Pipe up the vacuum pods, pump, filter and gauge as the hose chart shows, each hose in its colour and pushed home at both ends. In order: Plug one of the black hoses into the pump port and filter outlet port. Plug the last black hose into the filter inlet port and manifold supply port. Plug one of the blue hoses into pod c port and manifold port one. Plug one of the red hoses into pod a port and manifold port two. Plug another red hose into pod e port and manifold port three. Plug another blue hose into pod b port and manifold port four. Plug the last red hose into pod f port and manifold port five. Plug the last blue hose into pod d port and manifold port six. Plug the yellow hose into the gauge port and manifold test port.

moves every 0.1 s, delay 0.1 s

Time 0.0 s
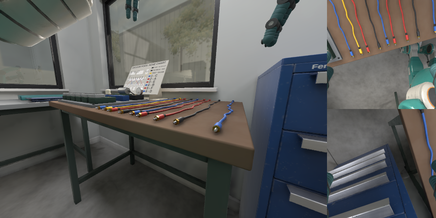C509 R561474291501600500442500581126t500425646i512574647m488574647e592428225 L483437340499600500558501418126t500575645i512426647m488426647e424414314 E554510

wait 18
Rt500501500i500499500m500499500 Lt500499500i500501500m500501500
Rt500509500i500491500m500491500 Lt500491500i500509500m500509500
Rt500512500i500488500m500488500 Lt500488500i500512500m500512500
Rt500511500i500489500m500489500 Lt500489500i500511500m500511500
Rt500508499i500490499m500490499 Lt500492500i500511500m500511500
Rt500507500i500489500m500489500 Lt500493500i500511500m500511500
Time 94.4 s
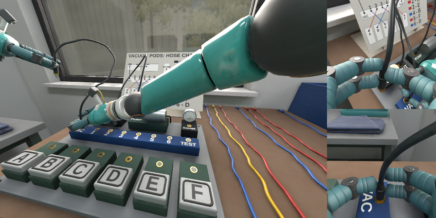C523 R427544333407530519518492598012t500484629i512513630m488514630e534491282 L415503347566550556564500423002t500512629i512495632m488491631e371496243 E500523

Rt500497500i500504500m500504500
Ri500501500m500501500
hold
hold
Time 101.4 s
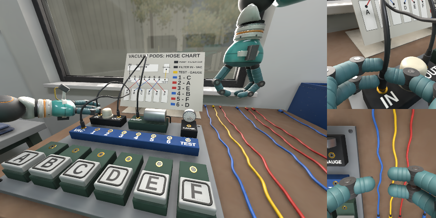C523 R553523332500600501599500487014t500484629i512515630m488515630e602460276 L432545359566528570572503431002t500512629i512495631m488491630e392527244 E500523

L499514499
L499510499
L499507499
hold
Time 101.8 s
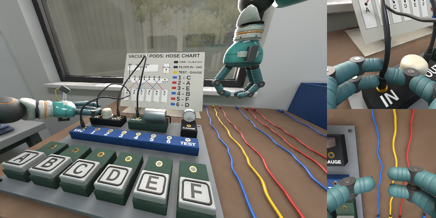C523 R553523332500600500599500487014t500484629i512515630m488515630e601460276 L432545359566528570572503431002t500512629i512495631m488491630e392527244 E500523

hold
hold
hold
L499503500500500500500
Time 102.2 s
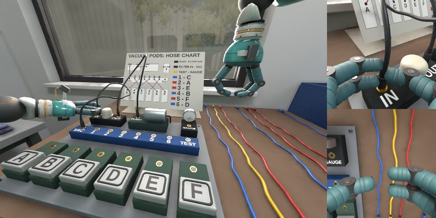C523 R553523332500600501599500488014t500484629i512515630m488515630e602460276 L432545359566528570572503431002t500512629i512495631m488491630e392527244 E500523

L500500500
L500499500
Lt500487492m500511494
Lt500491495i500507495m500506496
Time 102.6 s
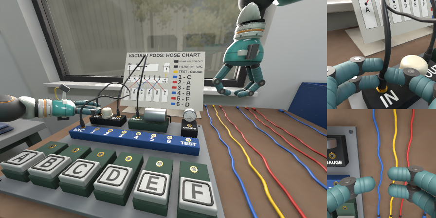C523 R553522332500600501599500488014t500484629i512515630m488515630e602459276 L433545359566528570572503431002t500512629i512495631m488491630e392527243 E500523

Lt500501499i500495498m500497499
Lt500508501i500487499m500491500
Lt500509501i500487499m500490500
Lt500509502i500489500m500492501
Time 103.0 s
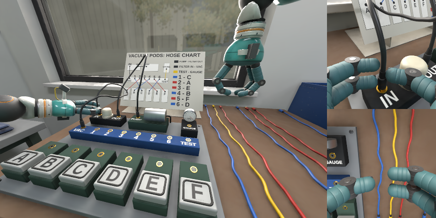C523 R553522332500600501599500487014t500484629i512515630m488515630e602459276 L433544359566528570572503431012t500516629i512488630m488486630e392527243 E500523

L500502500500500500500t500503500i500495500m500497500
Li500499500m500499500
hold
hold
